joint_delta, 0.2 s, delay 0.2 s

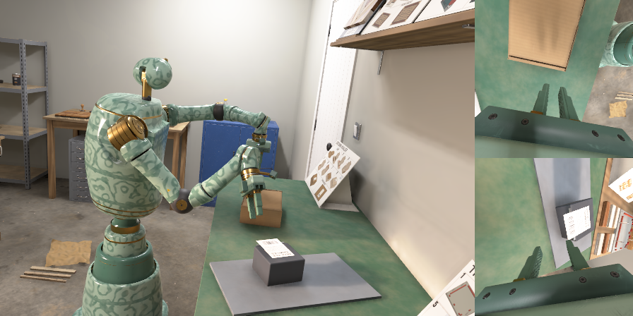R joints 45 0 -4 98 40 -165 33, 546 -324 140, 22 -54 -82, 33 -75 58, 47. L joints 105 31 -96 82 131 -107 -10, 552 171 175, 0 -1 -100, -100 10 0, 19. Torso joints 321. Base. Camera 471 -1529 632, -1 97 -24, 99 3 10

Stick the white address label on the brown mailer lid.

R500496500502498496501500 L500503500502499500499500 B528428512
